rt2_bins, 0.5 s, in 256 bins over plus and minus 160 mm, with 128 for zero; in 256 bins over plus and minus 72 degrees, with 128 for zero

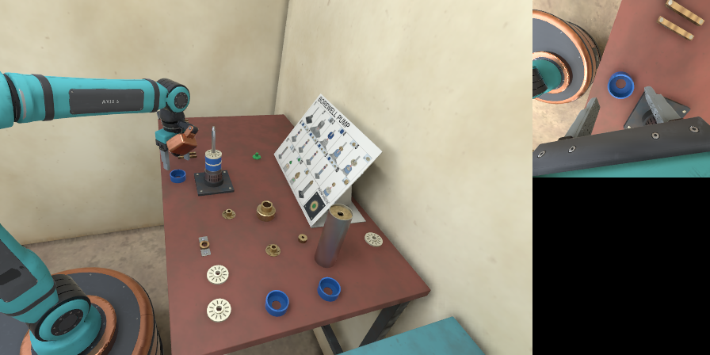R 350 349 74, 0 0 -100, 60 80 0, 74. Camera 559 -475 624, 9 81 -58, 99 -4 11

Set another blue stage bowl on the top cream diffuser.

0 128 128 127 128 128 129 84
